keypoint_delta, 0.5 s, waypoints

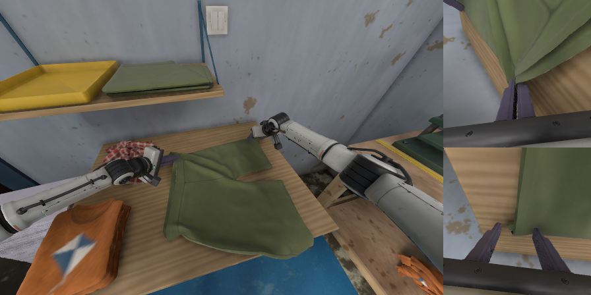R 187 513 628, -11 79 61, -98 0 -19, 65. L -211 500 463, 36 57 74, -33 82 -47, 3. Base. Head -6 43. Camera 1374, 0 68 73, 100 0 0

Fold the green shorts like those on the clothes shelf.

R500504500491500498510500502 L500500500498504499500497503 B500500500
